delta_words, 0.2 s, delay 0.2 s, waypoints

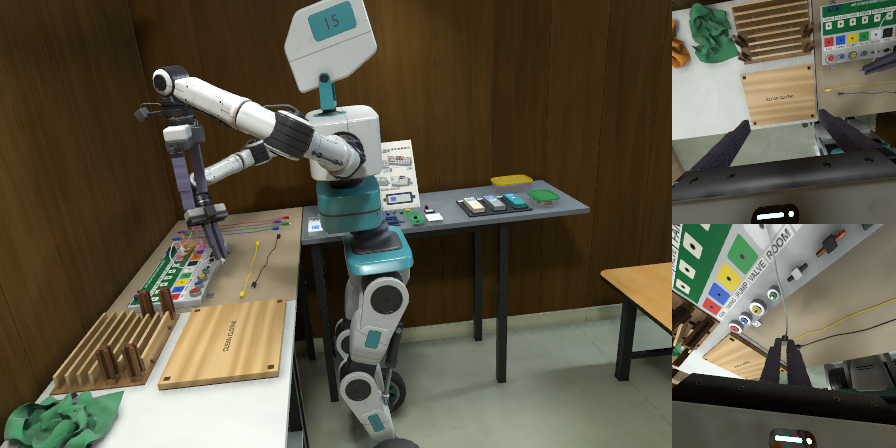R -433 589 1442, 30 82 -48, 74 12 66, 11. L -360 292 1099, 0 100 0, -5 0 100, 128. Base. Camera 1481, -4 34 94, 99 10 0

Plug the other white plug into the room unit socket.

R left 24 up 61 away 25 tipaway 12 ccw 19 tipleft 27 close 5 L right 0 B500500500
